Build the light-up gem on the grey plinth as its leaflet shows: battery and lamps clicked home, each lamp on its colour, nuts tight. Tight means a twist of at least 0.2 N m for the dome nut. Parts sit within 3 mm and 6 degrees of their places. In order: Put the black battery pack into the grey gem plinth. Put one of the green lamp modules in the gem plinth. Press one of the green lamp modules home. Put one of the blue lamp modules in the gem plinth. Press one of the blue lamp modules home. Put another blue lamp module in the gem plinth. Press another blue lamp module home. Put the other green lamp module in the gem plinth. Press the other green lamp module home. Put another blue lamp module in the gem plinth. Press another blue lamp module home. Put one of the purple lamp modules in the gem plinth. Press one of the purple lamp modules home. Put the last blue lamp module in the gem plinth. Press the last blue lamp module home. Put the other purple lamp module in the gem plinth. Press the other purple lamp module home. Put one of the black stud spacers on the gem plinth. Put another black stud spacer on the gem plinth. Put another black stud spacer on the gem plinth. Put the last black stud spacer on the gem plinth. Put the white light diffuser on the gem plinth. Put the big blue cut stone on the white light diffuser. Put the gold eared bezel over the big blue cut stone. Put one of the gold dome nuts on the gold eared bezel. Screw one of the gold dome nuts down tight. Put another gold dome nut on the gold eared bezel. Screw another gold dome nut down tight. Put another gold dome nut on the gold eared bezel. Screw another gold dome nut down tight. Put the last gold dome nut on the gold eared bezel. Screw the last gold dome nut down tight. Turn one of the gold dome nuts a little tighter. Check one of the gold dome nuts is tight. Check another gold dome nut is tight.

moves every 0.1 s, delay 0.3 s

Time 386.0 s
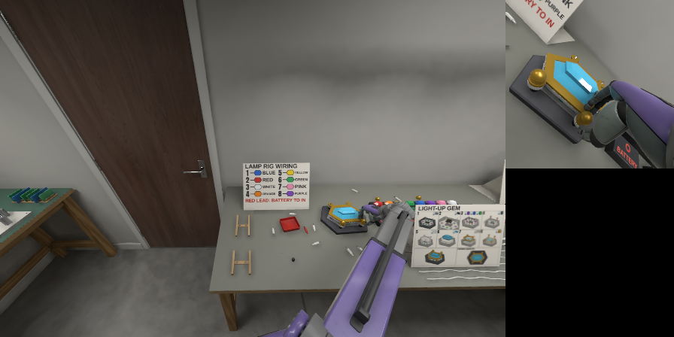C535 R650691401501600500483500598029t515525622i524569623m506569623r491532579l482532570e639639357

Rt500506500i500495501m500494500
R499499499500501500500i500492500
Rt500501500i500496500m500494500
R499499500500502500500i500495499m500499499
R499500500500503500500t501507498i499497500m500496499r500499498l501500500
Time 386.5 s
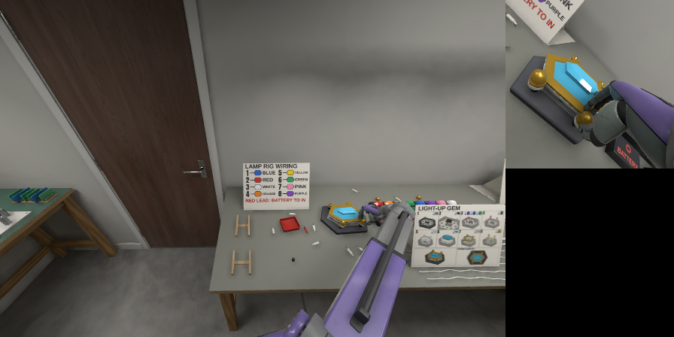C535 R650691401500600500483500598026t515527622i524568623m506567623r491532579l482532570e640639358

R499500499500515500500t502514496i499495499m499494497r500499496l501499497
R500499499499534500500t502518494i499494499m499492497l502499496
R499499500500549500500i499493498r500499496
R499499500500556499500i499491498m500491497r500499496l502500496
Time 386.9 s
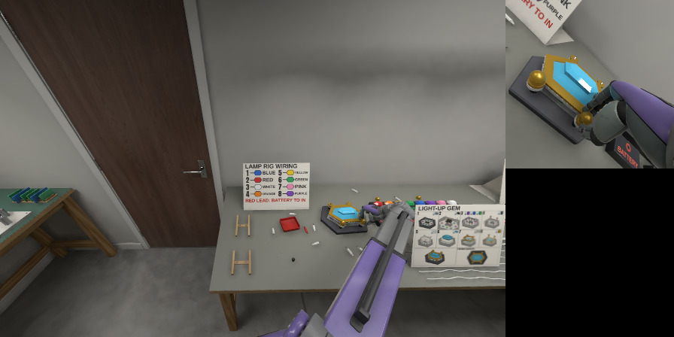C535 R650691401500600500485500599020t514528622i524563623m507564623r491532578l482532570e639639357

R499499500501558499500r500499496l501499496
R499499500500557499500i498492498r500499496l501499496
R499499500500557499500r500499496l501499496
R499499500500557499500t503515495m499490496r500499496l501500496
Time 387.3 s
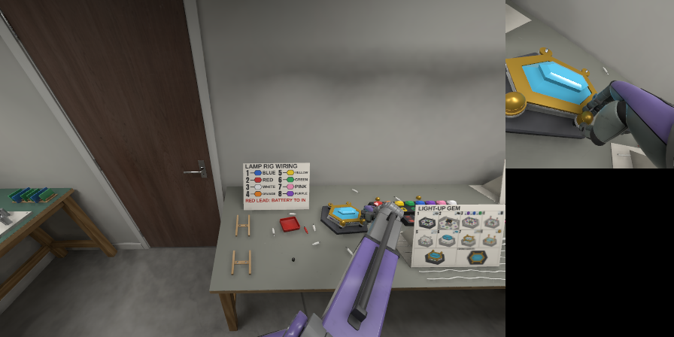C535 R650692401499600499539501592018t514531622i524563623m506564623r491530574l483531566e626638357

R499499500500557499500r500499496
R500499500499558499500r500499496l500500498
R500499500499558499500m500491496r500500496l500501498
R500499500499558499500
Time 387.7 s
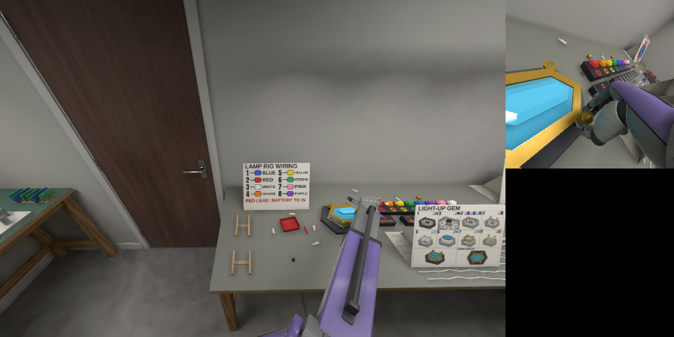C535 R650692401499600500592501540018t514531622i524563623m506564623r492529570l484530560e612638366

R500499500499558500500
R499499499499558500500r500500497
R499499499499557500500
R499499500499558501500
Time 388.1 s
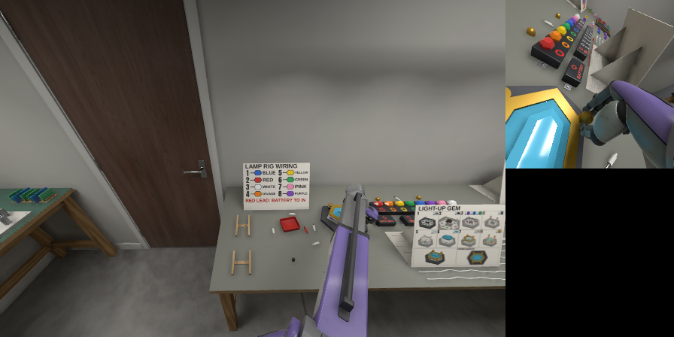C535 R650692401500600501594500466018t514531622i524563623m506564623r492529566l483531557e610639385

R499498500499546501500t506513496i498493498m500493497
R500498500499526501500t508514496i499491498m500493498
Rt510514496m499492497
Ri498491498m499491497
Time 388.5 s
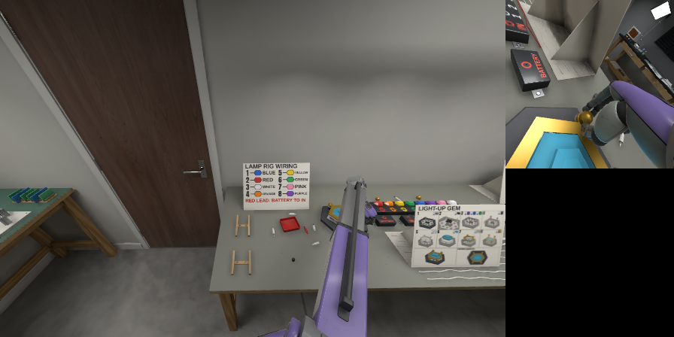C535 R650692401501600501552500415016t511531621i524563623m506562622r492529565l483531556e621639402

Rt510514495
R501499500500499500500t508511497i498493499m500495498
R502499500500497500500t502504499i500497499m500499499r500500499
R502499500501491500500t499500500i501500500m500502500r500500501
